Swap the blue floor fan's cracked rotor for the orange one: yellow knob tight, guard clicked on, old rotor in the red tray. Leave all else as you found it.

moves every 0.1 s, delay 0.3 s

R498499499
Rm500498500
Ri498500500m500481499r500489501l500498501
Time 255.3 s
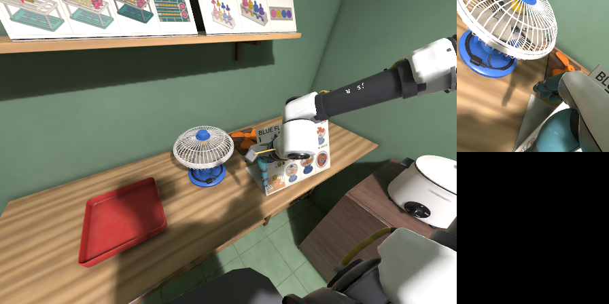C541 R524600338500600500463500593096t515488623i521606624m504606625r487607622l472604602e585499286

Ri496500500m500456485r500458494l502476507
Ri495500500m502446462r502437467l506446496
Rm502460457r503451448l507440468
Ri498500500m502484470l505463455
Rl501490466
Rm500499494l500500486
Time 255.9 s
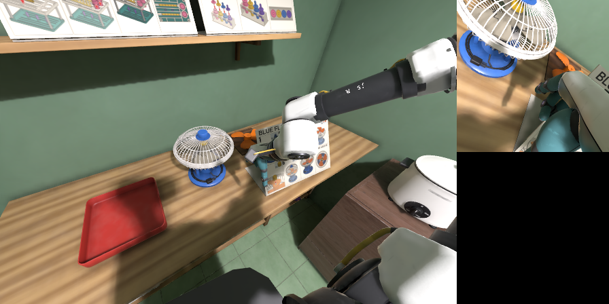C541 R524600338500600500463500593076t515488623i517605624m505552598r489549601l476561605e585499286

Rm500500496r500500498l500502495
R498496499r500501496l500501497e504501500
R498490499e503494500
R499481499r500500498e502485499
R499474499r500500499e503479498
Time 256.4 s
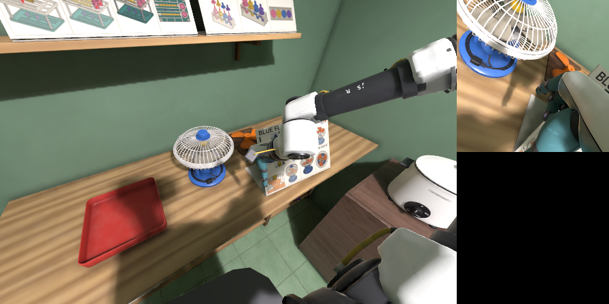C541 R524600338500600500463500593072t515488623i515606624m506544575r490540569l479539561e585499286

R499470499e506479497
R498473499e504479499
R498476499e503480500
R498479500e502480501
R499480500e501481501
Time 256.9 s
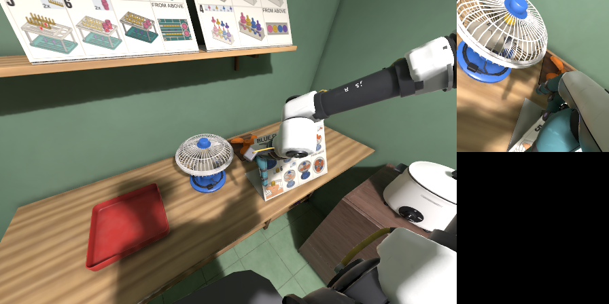C540 R523598340500600500463500593072t515488623i515606624m506544575r490540566l478539560e584500287

R499479500e502480501
R498481499e499479503
R498486499e495480505
hold
hold
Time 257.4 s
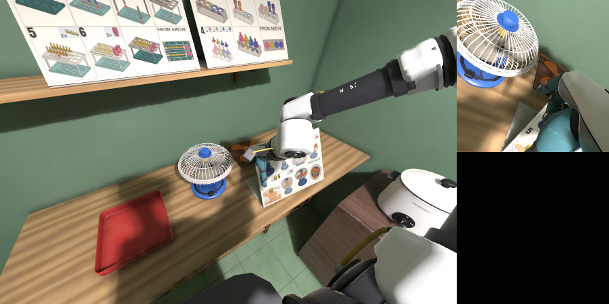C540 R522599341500600500463500593072t515488623i515606624m506544575r490540566l478539560e583500288

hold
hold
hold
B500501501
B499507506
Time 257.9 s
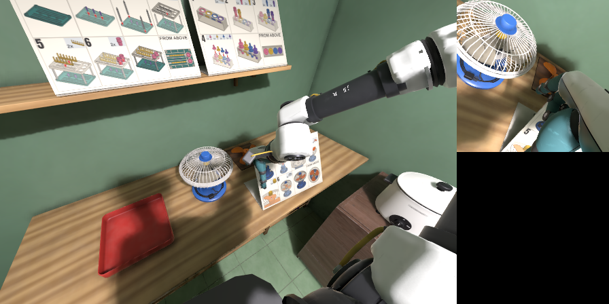C539 R522601341500600500463500593072t515488623i515606624m506544575r490540566l478539560e580498290

B498517514
B496528523
B494538531
B493547538
B492554543
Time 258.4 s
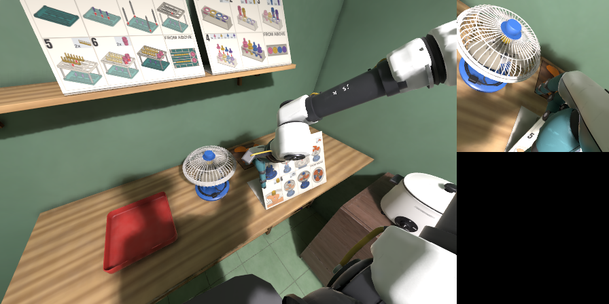C540 R521601341499600500463500593072t515488623i515606624m506544575r490540566l478539560e579497288

B491557547
B490559549
B490559549
B491557547
B492553544
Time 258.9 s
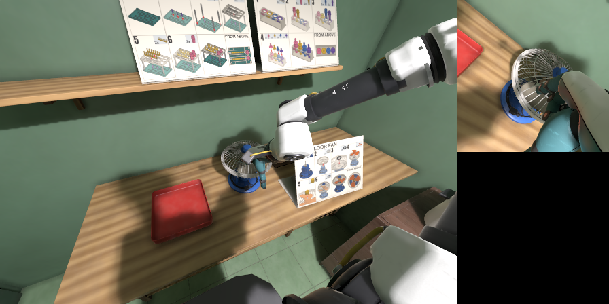C539 R522601341500600500463500593072t515488623i515606624m506544575r490540566l478539560e583497289

B493547538
B494539531
B496529524
B497518516
hold
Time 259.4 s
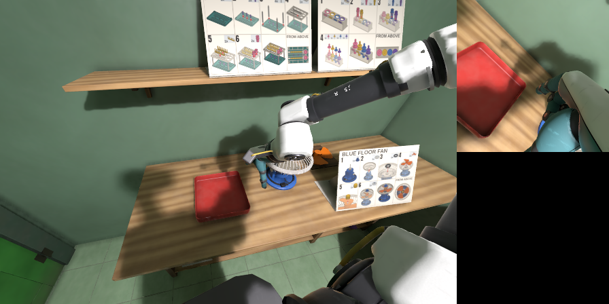C539 R523601342500600500463500593072t515488623i515606624m506544575r490540566l478539560e585498290

hold
hold
hold
hold
hold
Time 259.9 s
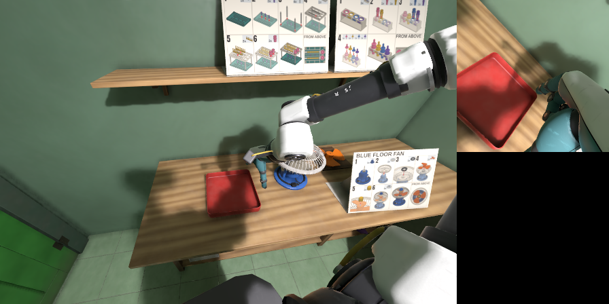C539 R523601342500600500463500593072t515488623i515606624m506544575r490540566l478539560e581499290

hold
hold
hold
hold
hold
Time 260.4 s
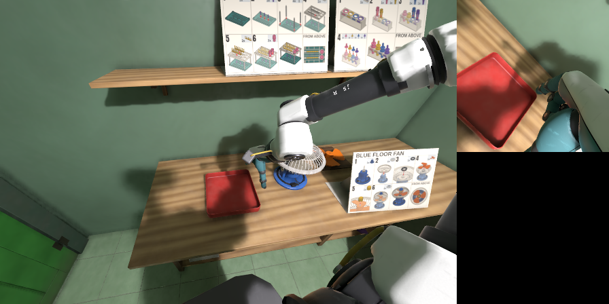C539 R522601341500600500463500593072t515488623i515606624m506544575r490540566l478539560e580497289

R497499499
R495499497499501501500
R493500495497502503500
R491501493496504507500
R489502492494506509500
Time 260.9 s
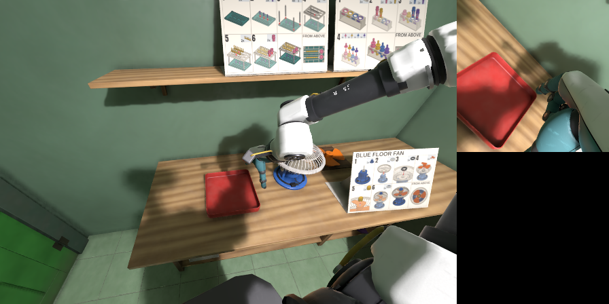C539 R522601341500600500463500593072t515488623i515606624m506544575r490540566l478539560e580498289

R485501489492508512500
R481500487490510514500
R478499486488512516500
R476497486486514518500
R474494486485516521500
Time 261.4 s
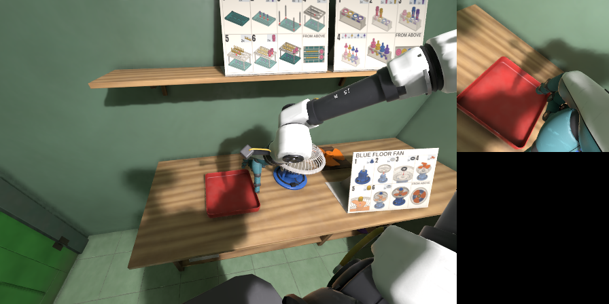C539 R516602337484598490472505596072t515488623i515606624m506544575r490540566l478539560e582500290

R473492487483518523500
R472489489480519524500
R472486492478521525500
R473482496477524527500
R475479500475526528500
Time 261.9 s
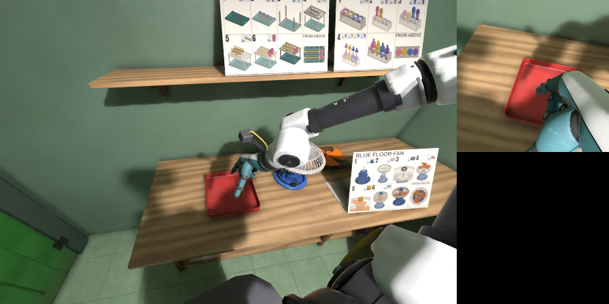C539 R503599330446580475494526596072t515488623i515606624m506544575r490540566l478539560e585504292

R478478505473527529500
R482477511472529529500
R488477517470531529500
R494478523468532530500
R501482529467534531500
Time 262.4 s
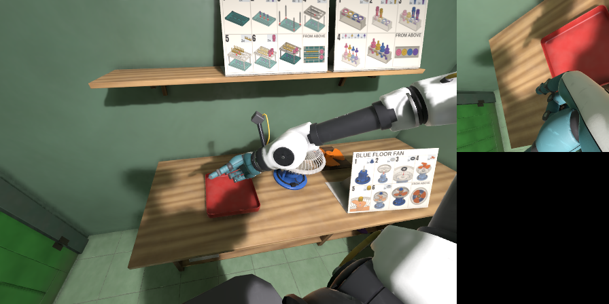C539 R489587330407533484511567573072t515488623i515606624m506544575r490540566l478539560e592513295

R509487534466535531500
R516492538466537531500
R524497542466538530500
R533502546466541530500
R542506549468543530500
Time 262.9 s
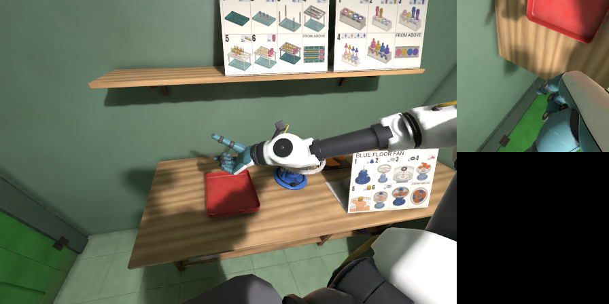C539 R490577347409486539493598519072t515488623i515606624m506544575r490540566l478539560e599525296

R552508551471546530500
R562506553475549530500
R572501552479552531500
R579493548485554531500
R581483540492553529500
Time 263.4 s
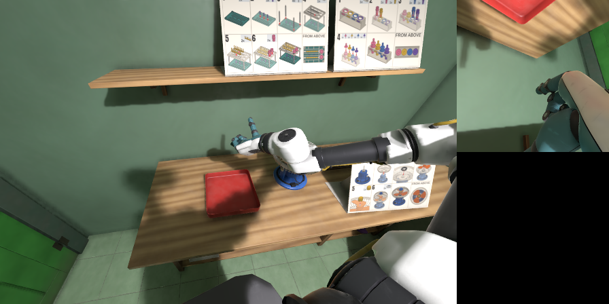C539 R515579374473492596441580490072t515488623i515606624m506544575r490540566l478539560e604534294

R582472533498552527500
R581463525503551527500
R578456515508549526500
R575450506512548526500
R569448497515546525500
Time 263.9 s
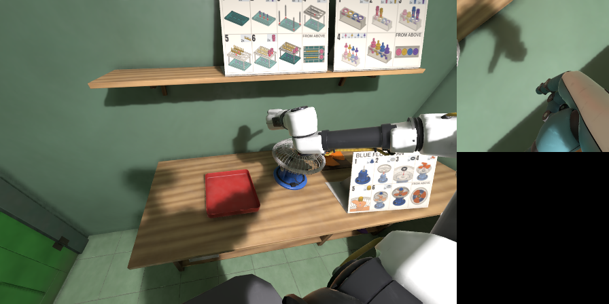C539 R560574395558520579422541547072t515488623i515606624m506544575r490540566l478539560e604532293

R563448490518544523500
R557449484519542522500
R550451479520539520500
R543454476520536518500
R538457473520534517500
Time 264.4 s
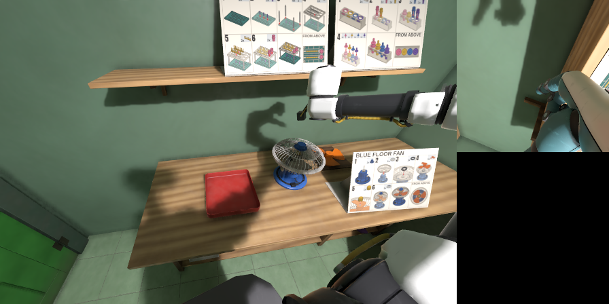C539 R598552394586545522477496597072t515488623i515606624m506544575r490540566l478539560e601522289

R532461472519531516500
R527464471517529514500
R522468472516526512500
R518471473515524511500
R514475475513521509500
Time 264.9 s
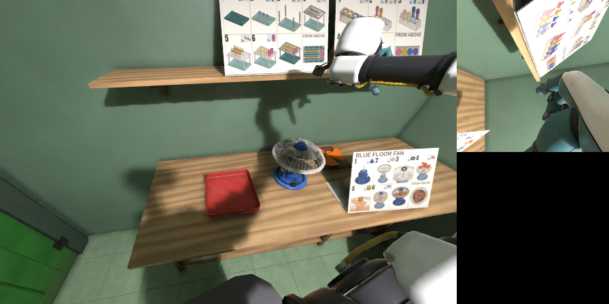C539 R618534380570571493542467585072t515488623i515606624m506544575r490540566l478539560e599514285

R511479478511518508500
R508483482509515506500
R506486485507512505500
R504489488505509504500
R502492492504506503500
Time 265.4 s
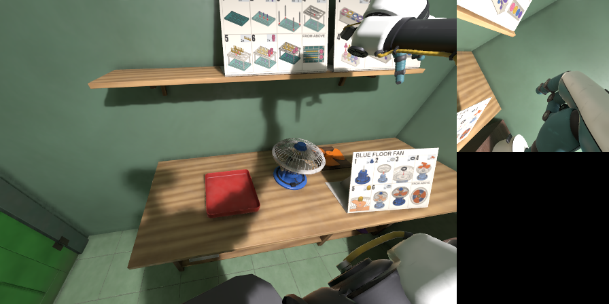C539 R626523367551585488575462553072t515488623i515606624m506544575r490540566l478539560e598508281

R500495495
R499497498501501500500
hold
hold
hold
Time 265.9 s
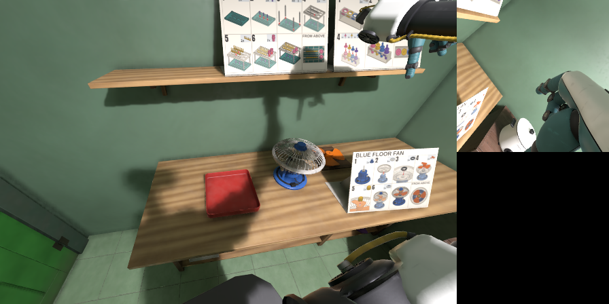C539 R628519363545589489583463541072t515488623i515606624m506544575r490540566l478539560e597506279

hold
R498498499
R497497499
hold
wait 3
R500498499501501500500
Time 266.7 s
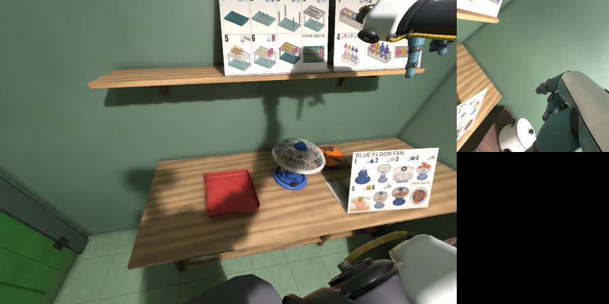C539 R628519363545589489583462541072t515488623i515606624m506544575r490540566l478539560e597506279

R503498498502502500500
R509498498505503501500
R516498497507504501500
R522499496510506501500
R528500495513508501500
R533502493515510501500
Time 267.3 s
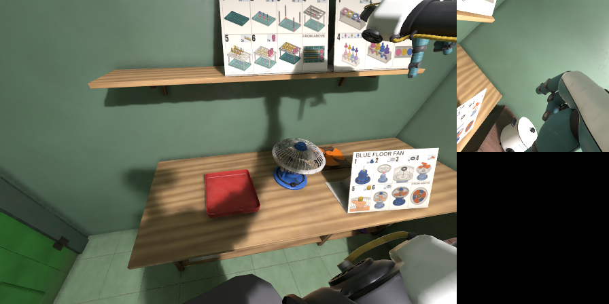C539 R631519363544589492585461536072t515488623i515606624m506544575r490540566l478539560e598507278

R537505492516512502500
R540510491517513502500
R541514490518514502500
R542520489519516502500
R541525489519518502500
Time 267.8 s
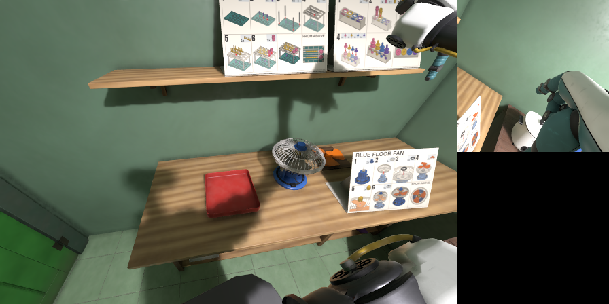C539 R648521360541591507590458511072t515488623i515606624m506544575r490540566l478539560e605518278

R537532490518518501500
R533537492517519501500
R526542495515519501500
R520544496514519501500
R512547499513518500500
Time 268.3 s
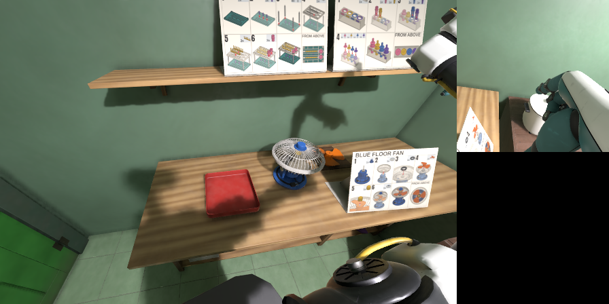C539 R669534356542587525589465471072t515488623i515606624m506544575r490540566l478539560e612540281

R505547502512517500500e486543524
R497547506510516499500e482540524
R490544509508515498500
R484539511507513498500
R479534513506511498500
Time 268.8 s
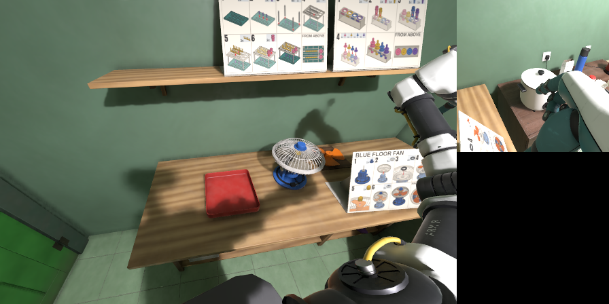C539 R678558356550581531575478437072t515488623i515606624m506544575r490540566l478539560e609563290

R476528514505509497500
R474524515504508497500
R474519515504507497500
R475514515503505497500
R478510512503503497500
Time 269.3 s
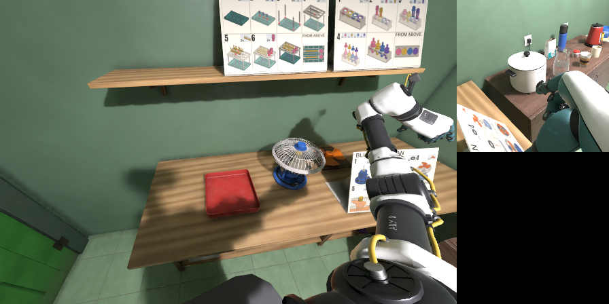C539 R670576363559575529559484421072t515488623i515606624m506544575r490540566l478539560e598578302

R481507510502502497500
R485504507502502498500
R490502504
R495499500
hold
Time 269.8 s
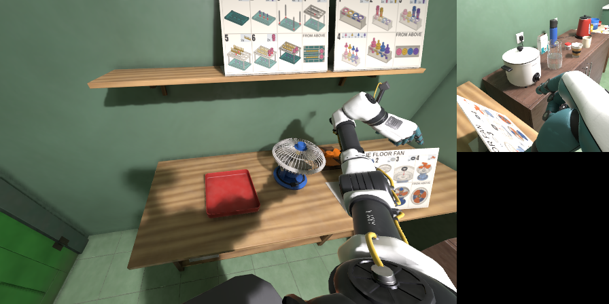C539 R659583371565571528553485416072t515488623i515606624m506544575r490540566l478539560e587584309

R499498498
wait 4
R499498497
hold
hold
hold
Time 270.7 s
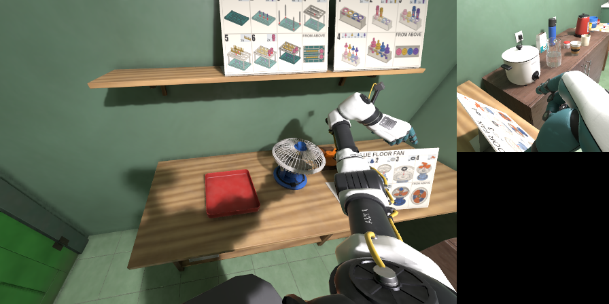C539 R657584372565571528552485416072t515488623i515606624m506544575r490540566l478539560e584585311

R499498498
B500499500
B499498500
R499498498
hold
hold
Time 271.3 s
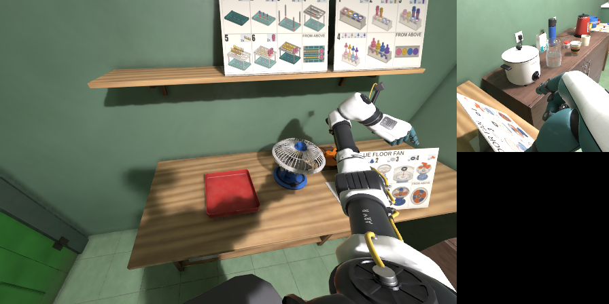C539 R658583372565571528552485416072t515488623i515606624m506544575r490540566l478539560e585585311

hold
hold
hold
hold
R493499502500498500500t500509502i500491502
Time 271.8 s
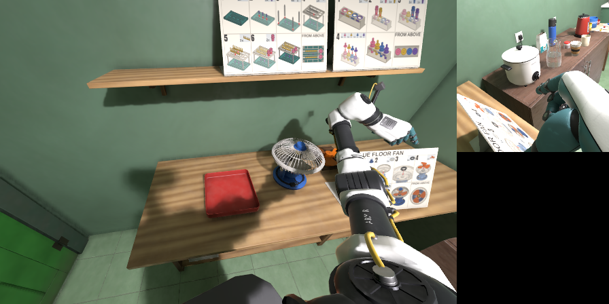C539 R657583371565571528552485416072t515488623i515606624m506544575r490540566l478539560e585585311

R487499505500495500500t500512502i500489502
R485500507500494500500t500513501i500486501
R486499507500494500500t500510500i500489500
R481500513500492500500t500509499i500490499
R474501520500488500500t500503500i500497500
R465503526500485500500t500504500i500497500
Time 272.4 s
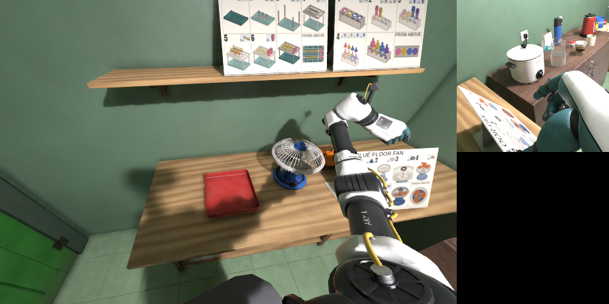C539 R654584374563571531557485419054t515500625i515593626m506544575r490540566l478539560e584587310

R460504529501482501500i500496500
R457506527501481502500t500513499i500486499m500500498r500500498l501500498
R457506523501482502500t500502500i500496500m500500499r500500499l501500500
R463505515501485502500i500504500r500500501
R471504509501488502500m500500501r500500501
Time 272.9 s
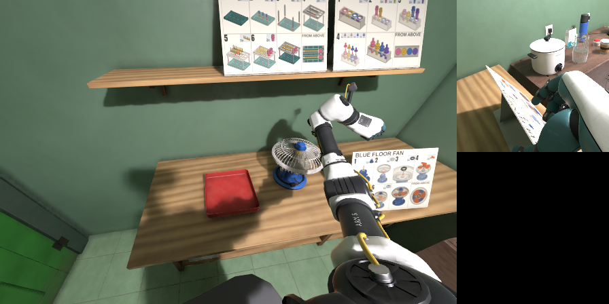C539 R639586386555571545573486433040t515508625i515583625m506544575r490540566l478539560e579592311

R481502504501492501500
R486502501501495501500
R482502500501493501500
R474505501501490502500
R463508501501486503500
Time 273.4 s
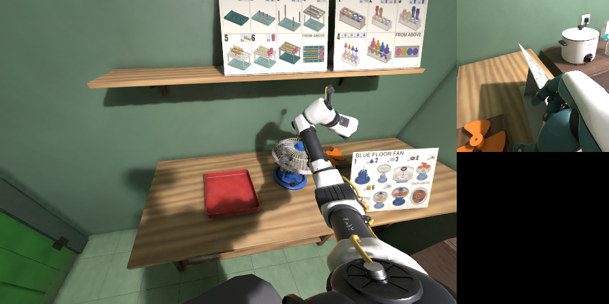C539 R622589394540572557588489453038t515511625i515582625m506544574r490540566l479539560e576599310

R456511500502484504500
R455512499503483504500
R460512500503484504500
R470510500502487504500
R479508501502491503500
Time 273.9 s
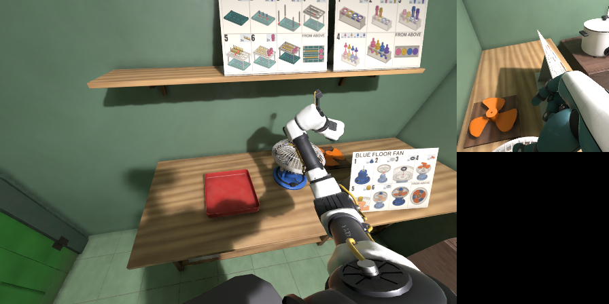C539 R606593396525572565595493471038t515511625i515583625m506544574r490540566l479539560e575605305

R487506500502494502500
R490506500501495501500
hold
R498500499
hold
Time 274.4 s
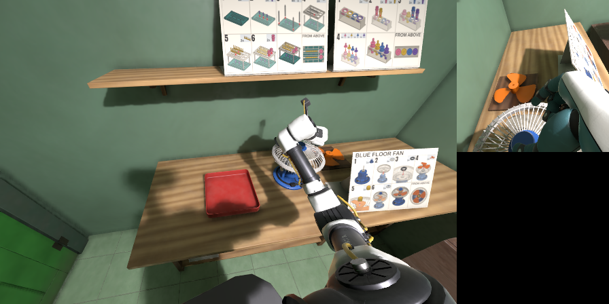C539 R591599397507570572600500491038t515510625i515583625m506544574r490540566l479539560e576611299

hold
R499498499
hold
R499498500
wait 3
R499510504
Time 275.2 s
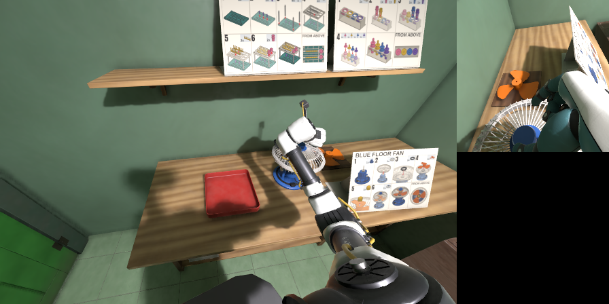C539 R590600397505569572600500493038t515510625i515583625m506544574r490540566l479539560e576611298

R498521508
R497527510
R497526509t500506500i500495500
R498524506t500512499i500489500m500500499r500500499l500500499
R499519503t500505500i500496500m500499500r499500500l500500499
R499511500t501513498i501488498m500500499r500500499
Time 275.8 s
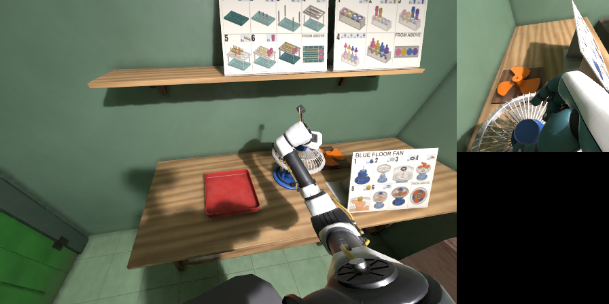C539 R590608400505570572600500493038t515510625i515583625m506544574r490540566l479539560e573614298

Rt500497500i500502500m500500501r500500501l500500501
hold
Rt500505499i500495499r499500500
R499498499t501525494i502476494m500500497r500500497l500500498
Rt504540486i505461486l501500497
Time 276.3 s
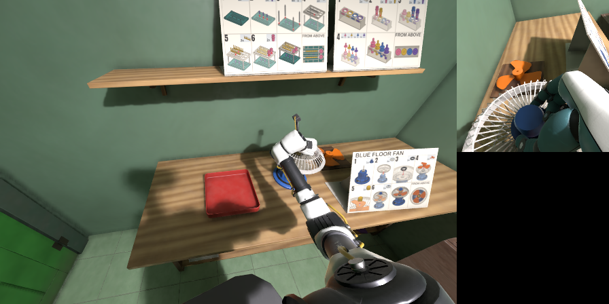C539 R590617402505569572600500493024t516520624i516574625m506544574r490540566l479539559e571616296

Rt504544482i506458482m500500497r500500497
Rt505545481i507458482m500500497r500500497l501501497
Rt505546480m500500497r500500497
Ri507458481m500500497r500500497l500500498
Rt505544481i507459483m500500497r500500497l500500498
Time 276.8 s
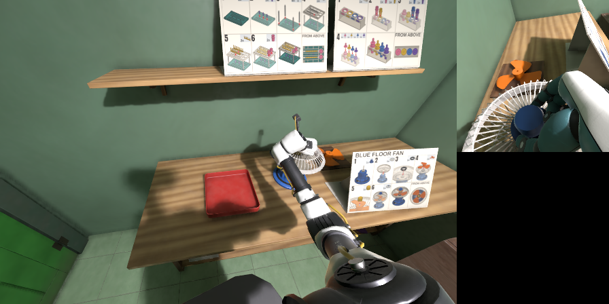C539 R590617402505569572600500493022t515521624i515572625m506544571r490540563l479539557e571616296

Rt505541483i506462485m500500497l500500498
Rt504537486i505466488m500500497r500501497l500501498
R499495499t504535487i505468489m500500497l500501498
R499489500t501535488m500501498
R498484500t500542482i496462483m500501498r500501499l500501499
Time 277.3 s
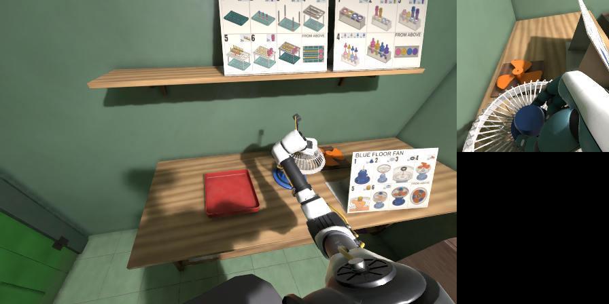C539 R589617402504570572600501493022t516522625i516573625m506544566r490540559l479540553e571616296

R498488498t504542483l500501499
R499489499t509540484i501464485r500501499
R500488498t511537486i503467487r499501499
R500484498t510535488i503470490r499502499
R499479499t507532489i505474492
